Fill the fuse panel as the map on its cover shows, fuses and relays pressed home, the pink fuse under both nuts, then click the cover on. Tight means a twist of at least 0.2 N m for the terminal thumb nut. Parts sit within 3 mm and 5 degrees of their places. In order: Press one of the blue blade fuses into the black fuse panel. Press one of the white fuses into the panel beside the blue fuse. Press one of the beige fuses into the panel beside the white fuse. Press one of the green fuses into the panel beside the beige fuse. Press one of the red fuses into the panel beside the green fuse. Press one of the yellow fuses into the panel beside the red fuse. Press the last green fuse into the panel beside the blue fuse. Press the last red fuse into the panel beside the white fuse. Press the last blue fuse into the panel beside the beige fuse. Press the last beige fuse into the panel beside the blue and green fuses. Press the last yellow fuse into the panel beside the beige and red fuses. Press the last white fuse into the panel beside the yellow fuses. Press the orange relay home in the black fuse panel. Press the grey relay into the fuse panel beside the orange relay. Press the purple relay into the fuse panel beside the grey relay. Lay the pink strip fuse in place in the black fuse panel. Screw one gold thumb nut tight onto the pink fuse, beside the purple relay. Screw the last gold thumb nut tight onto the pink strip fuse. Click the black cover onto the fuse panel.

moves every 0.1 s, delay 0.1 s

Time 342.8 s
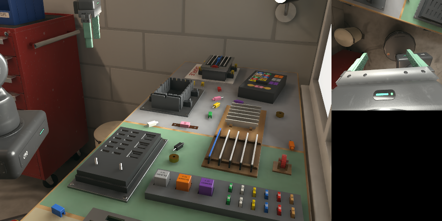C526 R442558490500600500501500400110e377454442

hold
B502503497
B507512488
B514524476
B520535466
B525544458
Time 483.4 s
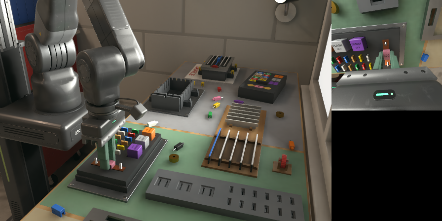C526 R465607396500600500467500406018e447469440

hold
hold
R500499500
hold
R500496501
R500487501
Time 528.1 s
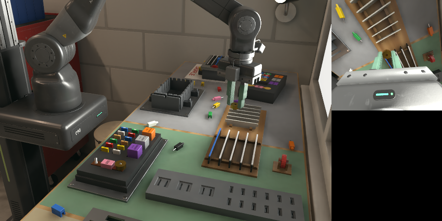C526 R546595451500600500576500435024e479479475

R444499467499480501500
R444499467499481501500
R444499468500481500500
R443499468500481500500
R444499467499481500500
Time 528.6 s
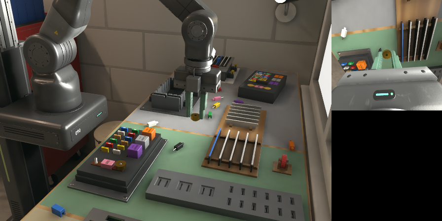C526 R515595433501600501594500466024e463469467

R444499467499481501500
R444500467500480501500
R444500468500480500500
R444499467499480500500
R444499467499476501500
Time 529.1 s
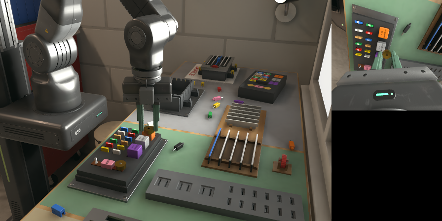C526 R482595413501600500600499506024e446463457

R446500468499474501500
R451503471499481501500
R459506475500490500500
R474510484500496500500
R488512493
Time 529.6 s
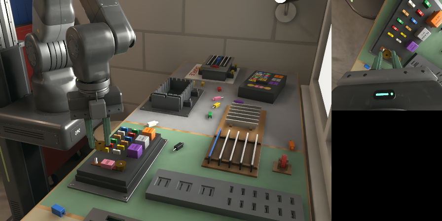C526 R459597400501600501594499534024e438462450

R497508499
R500503500
hold
hold
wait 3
R501500502
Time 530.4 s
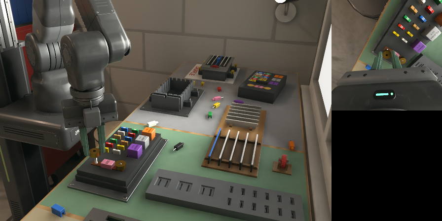C526 R457600398500600500594500535024e439464446

hold
hold
hold
R500501501
R500502501
R499504501
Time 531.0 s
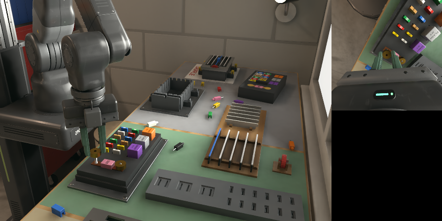C526 R458600399500600500594500535024e440464446

R499505501
R500506501
R500506501
R500505501
R500503500
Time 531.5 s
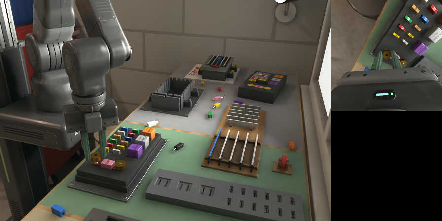C526 R458603399500600500594500535024e442465444

hold
hold
R500501501500524500500
R500501501500549500500
R500501500500558500500
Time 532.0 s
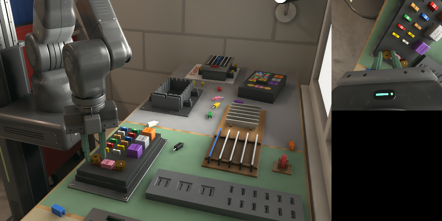C526 R458604399500600500598500521024e442466443

R500501500500559500500
R500501500500560500500
R500501500500559500500
R500501501500559500500
R500501501500559500500
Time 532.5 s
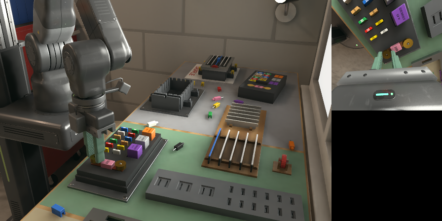C526 R458604399500600500564500423024e442466443

R500501501500560500500
R500501501500560500500
R500501501501559500500
R500501501501559500500
R499501501500559500500
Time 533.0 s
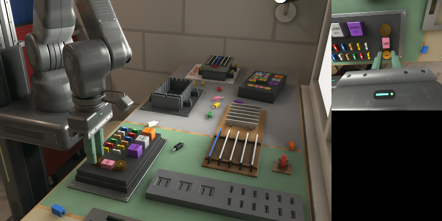C526 R458604399500600500460500408024e442466443

R499501501500560500500
R500501501500560500500
R500501501500559500500
R500501502500559500500
R500501502500560500500
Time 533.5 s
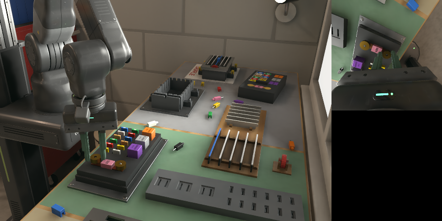C526 R458604399500600500400500494024e442466443

R500501502500560500500
R500501502500559499500
R500501502500559499500
R500501501500559500500
R500501501500559500500
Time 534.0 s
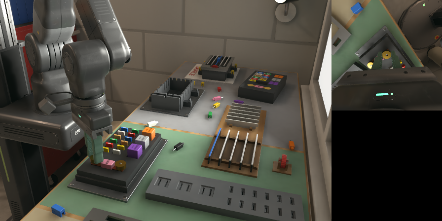C526 R458604399500600500460500592024e442466443

R501501501500560500500
R501501501500560500500
R501501501500555500510
R501501501500535500509
hold
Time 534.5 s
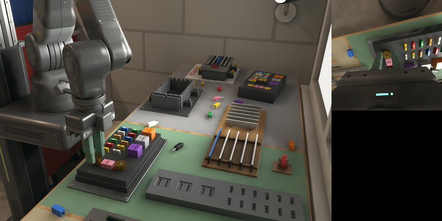C526 R458604399500600500553500585024e442466443

hold
hold
hold
R499499501499496500500
R499499501499476500500
